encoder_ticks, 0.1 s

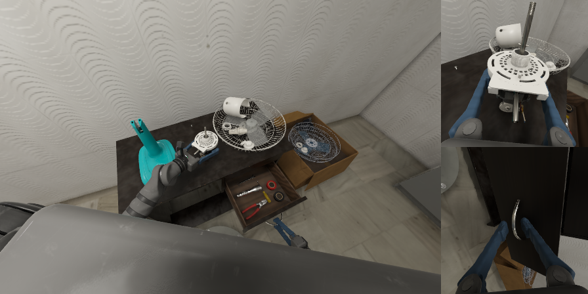R joints -3 53 -77 83 -95 -41 -112, 263 -272 56, 70 45 -56, 47 30 83, 32. L joints -15 21 -12 120 -155 30 -24, 505 147 354, 85 -45 -28, -47 -88 0, 105. Camera 92 12 941, 57 9 -81, 16 -99 0
2009,2652,1176,2989,962,1586,779,32,1873,2292,1908,3408,283,2386,1779,105

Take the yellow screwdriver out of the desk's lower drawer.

1957,2715,1203,3085,1031,1579,738,32,1784,2315,1957,3473,338,2372,1742,105
